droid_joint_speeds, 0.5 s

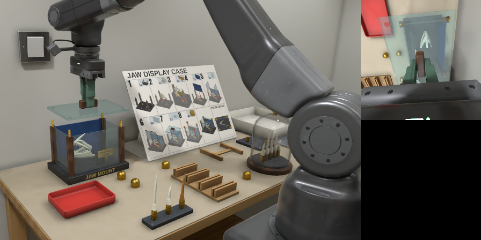R joints -14 52 54 0 73 -76, 704 96 205, 1 0 -100, 100 0 1, 16. Torso joints 494. Base. Camera -178 545 436, 72 -64 -27, -66 -75 4

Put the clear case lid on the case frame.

[0.01, 0.13, -0.11, 0.01, 0.02, -0.02, 1.00, 0.000, 0.000, 0.000, 0.000]
